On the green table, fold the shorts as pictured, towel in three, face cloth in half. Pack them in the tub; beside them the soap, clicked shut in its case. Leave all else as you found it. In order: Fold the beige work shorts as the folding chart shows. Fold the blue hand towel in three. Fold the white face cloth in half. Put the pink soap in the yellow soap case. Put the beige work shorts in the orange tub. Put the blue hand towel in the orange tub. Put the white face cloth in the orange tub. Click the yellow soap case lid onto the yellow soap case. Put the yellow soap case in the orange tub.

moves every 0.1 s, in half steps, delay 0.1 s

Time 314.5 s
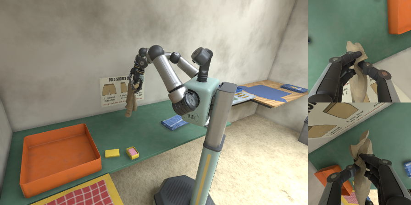C524 R462621614474596491594527521005t500493642i523508645m500515647r477509645e556556611 L473620569474596491406473479002t500504641i523496644m500485648r477496644e513535503

hold
R505498497 L503498495
R505498497
hold
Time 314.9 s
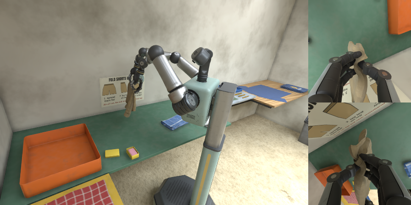C524 R462621614474596491594527521005t500493642i523508645m500515647r477509645e556555611 L473620569474596491406473479002t500504641i523496644m500485648r477496644e513535503

hold
hold
R506486499498510502500e504492499 L489488496498510502500
R512474503497522503500e514482503 L476476497498522502500
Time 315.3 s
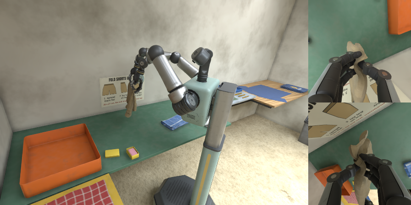C524 R462621614474596491594527521005t500493642i523508645m500515647r477509645e556555611 L473620569474596491406473479002t500504641i523496644m500485648r477496644e513535503

R516470503497528503500e519482506 L472472498497526503500
R514474501497528503500e517488508 L470474498497528503500
R514478501497528503500 L467476499497530503500e493502494
R514480501497530503500 L465480501499530504500e483508492
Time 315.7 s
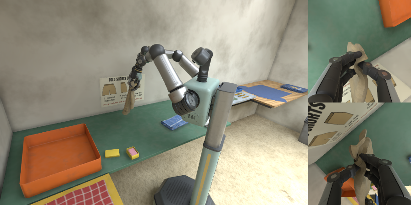C524 R465616615471595494595530503005t500493642i523507645m500515647r477509645e561551613 L467616569471595494404471497002t500504641i523496644m500485648r477496644e514533502

R512482501499532504500e517492508 L460484504499532504500e485508495
R513484497499532506500e518484504 L460484504499532506500e484508497
R513484495499534506500 L462484506499532506500e478512495
R514486493499534506500 L463486509499534506500e475516495
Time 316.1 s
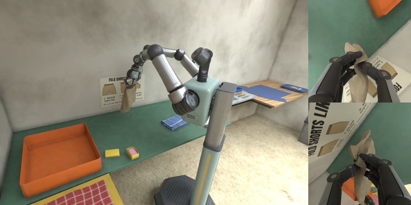C524 R467613616467594500592533480004t500493642i523507645m500515647r477509645e566549616 L458612570467594500407468520001t500504641i523497643m500485648r477496644e511534499

R512488492499534504500r500491497 L459488508499536506500e475518495
R510490492499534504500m500484494e502492492 L457490509499534506500e473520494
R507490487499534506500e501484486 L459492512501534504500e470520496
R507492485499536506500t500517491r500491496e497484485 L460494514501536504500e470524496
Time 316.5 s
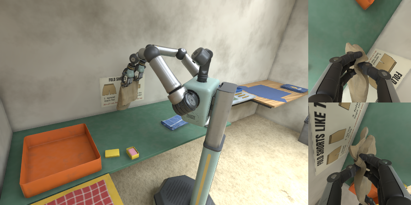C524 R469611615464593508583536457004t500493642i523507645m500515647r477508645e569547616 L449610573464593508417465543001t500504641i523497643m500485648r477497644e506536497

R506492483501536504500e491486478 L460492514501534506500e472526498
R502492482501534504500e487484473 L460494514501534506500e473526500
R500496480501532504500e484486470 L460496516501534504500e475528501
R498496479501532504500i500492497e481486465 L462496516503532505500
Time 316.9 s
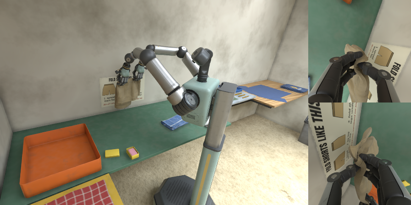C524 R469609612464592518568538437004t500493642i523507645m500515647r477508645e569543612 L440609577464592517432462563001t500504641i523498643m500485648r477497644e500541496

R496496479503532505500e478486460 L464496517503532505500
R496496479503530505500e474490460 L466494515503530505500e484526509
R494496478501530504500e473492455 L468496516503530505500e481532512
R492496478501530504500e472492451 L470498516503528503500t500485492
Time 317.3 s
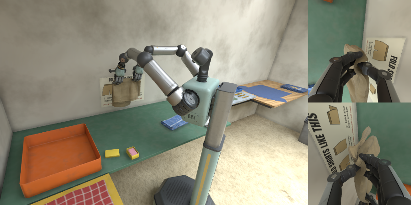C524 R468609608467590527550542424004t500493642i523507645m500515647r477508645e565540605 L431608581467590527450459576001t500504641i523498643m500485648r477497644e496545496

R492498478503526503500e467496452 L470498514503526503500
R492498480503524503500e466504456 L473498513503526505500
R490498479502524502500e467504452 L475498513502524502500e492540527
R490498479502522502500e469502446 L479498514502522502500t500485491
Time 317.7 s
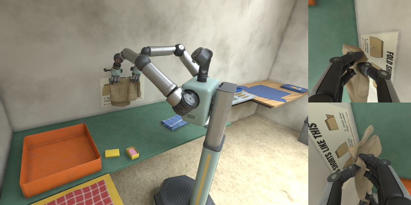C524 R466609604471589535533544416004t500493642i523506645m500515647r477508645e560538595 L424608585471589535468456584001t500504642i523498643m500485648r477497644e494550498

R489496483503520503500e470506449 L481500512503518503500i500504499
R489496483503518503500e469514454 L482498508503518503500r500506498
R491498484502516502500e470516459 L482496506504516501500
R493498484502514502500e472512459 L486498507502514500500i500504498m500519493
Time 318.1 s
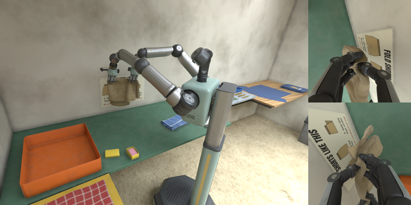C524 R463609600476588542517546413004t500494642i523506645m500515647r477508645e553539583 L418608588476588541483454587001t500503642i523499643m500485648r477497644e493557504

R498498491502510500500 L495498505502508502500
Rm500484494 Lr500506497
Lt500484491
hold
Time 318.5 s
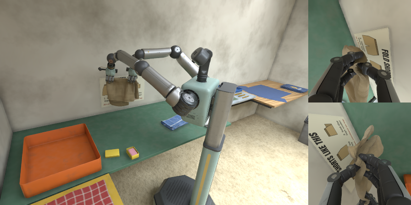C524 R461609599479588543512546412004t500494642i523506645m500515647r477508645e551540579 L416608589478587543488454588001t500503642i523499643m500485648r477498644e493559506

L505498497500500500500
hold
R502498500
R503498503 Li500504498
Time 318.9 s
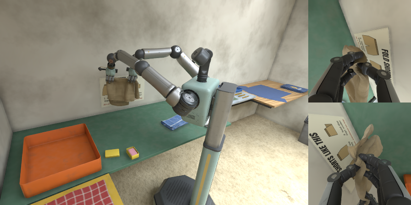C524 R462609599479587543512547412004t500494642i523506645m500515647r477508645e551540579 L416608589478587543488454588001t500503642i523499643m500485648r477498644e493559506

hold
hold
hold
Li500503499
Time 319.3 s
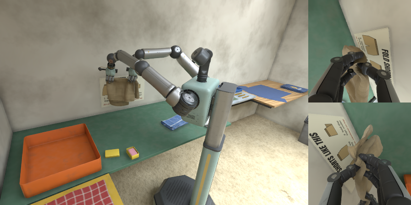C524 R462609599479587543512547412004t500494642i523506645m500515647r477508645e551540580 L416608589478588543488454588001t500503642i523500643m500485648r477498644e493559506

hold
hold
hold
hold
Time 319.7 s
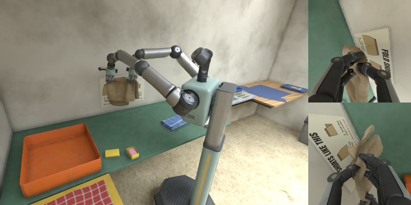C524 R462609599479587543512547412004t500494642i523506645m500515647r477508645e551540580 L416608589478588543488454588001t500503642i523500643m500485648r477498644e493559506

hold
B501502502
B505511507
B511524516
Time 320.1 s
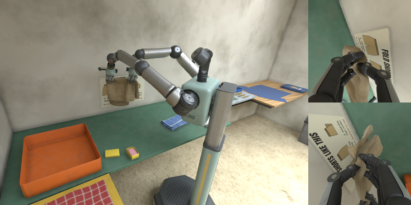C524 R461609599478587543512546412004t500494642i523506645m500515647r477508645e551540579 L416608589478588543488454588001t500503642i523500643m500485648r477498644e493559506

Lr500506497 B516537524
B520547531
B523552535
B523552535
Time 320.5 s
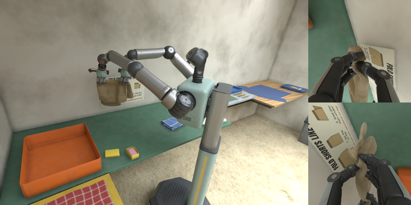C524 R443609580475588541518546413004t500494642i523506645m500515647r477508645e533540566 L398608567475588541482454587001t500503642i523500643m500485648r477498644e480559489

B521548532
B517540527
B512528520
B506514510
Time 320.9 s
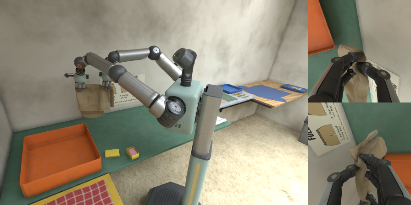C524 R417609549472587540527547416004t500494642i523506645m500515647r477508645e509540546 L373608532472587539473453584001t500503642i523500643m500485648r477498644e464558463

B505507506
B510511510
B520522519
Lm500520492 B530532528
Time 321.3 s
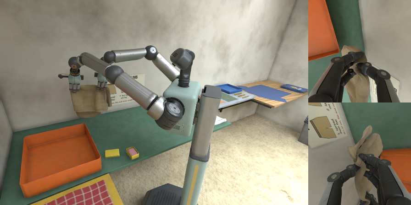C524 R412608543470587538529546416004t500494642i523506645m500515647r477508645e502539540 L370607524470587538471454584001t500503642i523500643m500485648r477498644e460559456

B536540535
B538544538
B537543536
B533538532
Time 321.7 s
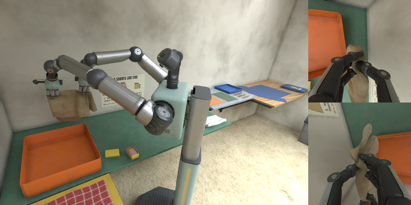C524 R384610514467588535538546420004t500494642i523506645m500515647r477508645e476541521 L344610491467588535462454580001t500503642i523500643m500485648r477498644e443560434

B525529525
B516518517
B507508508
hold
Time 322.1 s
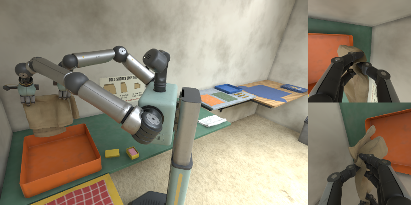C524 R367609490464587533543547423004t500494642i523507645m500515647r477508645e459539506 L329608464464587533456453577001t500503642i523500643m500485648r477498644e431558415

hold
hold
hold
hold
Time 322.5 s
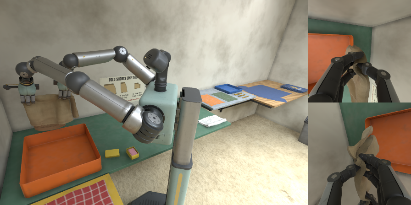C524 R368609491464587532543546423004t500494642i523506645m500515647r477508645e458540505 L330608465464587532457454577001t500503642i523500643m500485648r477498644e431559415

hold
hold
hold
hold
